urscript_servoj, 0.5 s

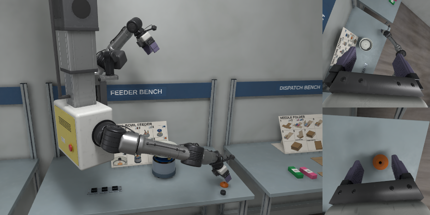R joints 73 34 -102 56 62 -40 -125, 724 -352 65, 53 -11 -84, -22 -97 -2, 72. L joints 135 18 -71 70 105 -100 51, 470 45 803, 50 -32 -80, -27 -94 20, 94. Torso joints 447. Base. Camera -470 -1156 922, 62 73 -29, 77 -64 2
servoj([1.2735, 0.5952, -1.7887, 0.9726, 1.0739, -0.6924, -2.1849]) # right
rq_move(59) # right
servoj([2.3527, 0.3145, -1.2460, 1.2197, 1.8315, -1.7409, 0.8919]) # left
rq_move(0) # left
set_torso([0.447])
set_base([0.000, 0.000, 0.0000])

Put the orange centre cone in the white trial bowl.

servoj([1.2595, 0.5679, -1.7869, 0.9047, 1.0816, -0.6830, -2.2052]) # right
